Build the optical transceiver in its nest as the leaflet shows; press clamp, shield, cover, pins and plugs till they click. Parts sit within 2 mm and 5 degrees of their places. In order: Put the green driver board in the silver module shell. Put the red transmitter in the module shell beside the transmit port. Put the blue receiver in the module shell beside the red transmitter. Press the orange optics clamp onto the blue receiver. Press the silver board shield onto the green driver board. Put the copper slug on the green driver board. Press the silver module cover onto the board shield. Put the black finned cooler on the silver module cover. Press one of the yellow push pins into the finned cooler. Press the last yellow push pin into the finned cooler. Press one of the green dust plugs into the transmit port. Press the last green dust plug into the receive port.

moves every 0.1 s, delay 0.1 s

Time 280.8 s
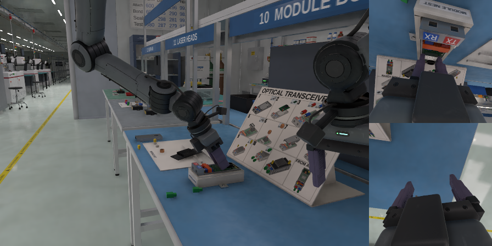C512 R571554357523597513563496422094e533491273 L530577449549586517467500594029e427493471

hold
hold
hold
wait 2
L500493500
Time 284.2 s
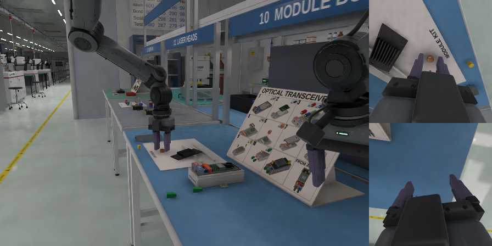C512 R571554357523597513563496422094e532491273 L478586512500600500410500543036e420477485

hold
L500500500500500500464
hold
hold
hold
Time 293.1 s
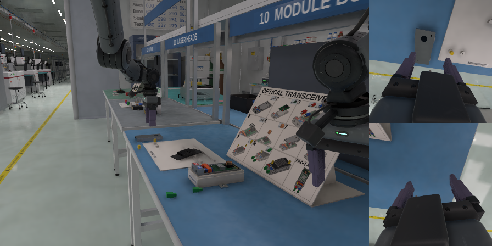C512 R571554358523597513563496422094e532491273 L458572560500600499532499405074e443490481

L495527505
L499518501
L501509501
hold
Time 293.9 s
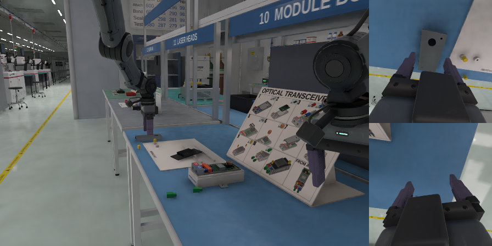C512 R571554357523597513563496422094e532491273 L457580562500600500532500405074e444486485

L500501500
L501504500
L501507501
L501511501501501499500
L501514501
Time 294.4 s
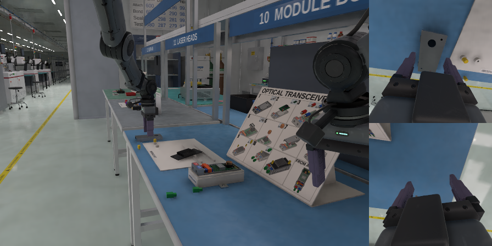C512 R571554358523597513563496422094e532491273 L457583562500600500532500405074e445485486

L500512500
L500507501
hold
hold
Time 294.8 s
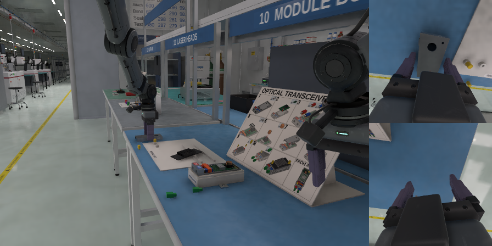C512 R571554357523597513563496422094e532491273 L458587562501600500532500405074e448482489

L500500499500500501500
L500500499500500501469
hold
hold
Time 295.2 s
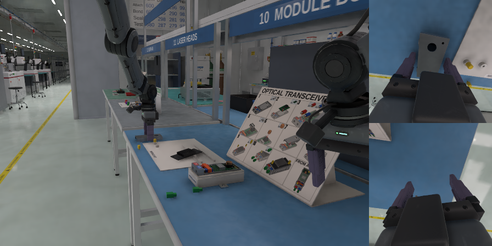C512 R571554357523597513563496422094e532491273 L458587562500600500532500405074e448482489

hold
hold
hold
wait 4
L501500501
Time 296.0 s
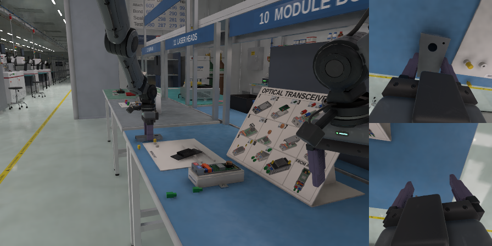C512 R571554357523597513563496422094e532491273 L457587562500600500532500405057e448482489

hold
hold
hold
L500494500500500499500
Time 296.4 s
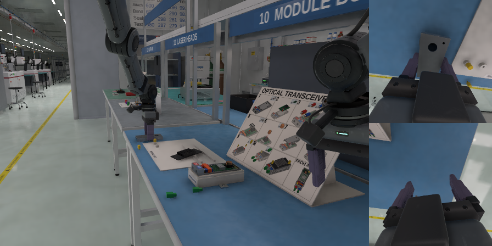C512 R571554357523597513563496422094e532491273 L458587562500600500532500405057e448482489

L500487500
L499475500
L500465500
L500463500
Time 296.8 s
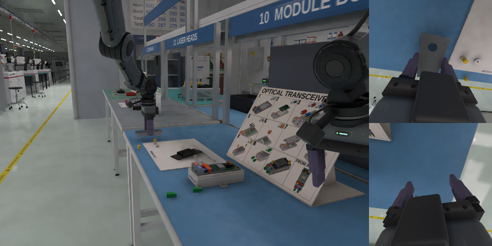C512 R571554357523597513563496422094e532491273 L458577562500600501532501405057e442487484

L500468500499500500500
L500477500
L500486501
L500494500
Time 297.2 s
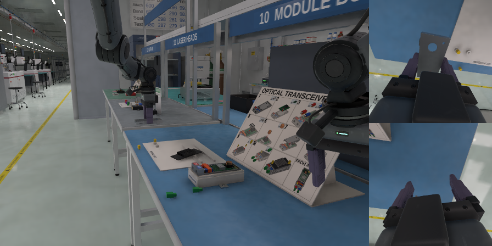C512 R571554357523597513563496422094e532491273 L458566562500600500532500405057e442489482

L500498500
hold
hold
R500497500e500498500 L500497500
R500491500e500491500 L500490500e500492499
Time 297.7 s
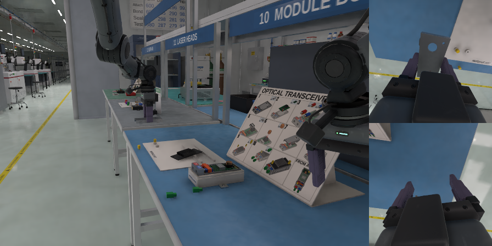C512 R571554357523597513563496422094e532491273 L457565562500600500532500405057e442488482

R500483501e499485501 L500483500e501484499
R500478501e497483504 L500478501e501480499
R500477500e497483504 L500477501e500479500
R500481500e501479499 L500481500e499480500
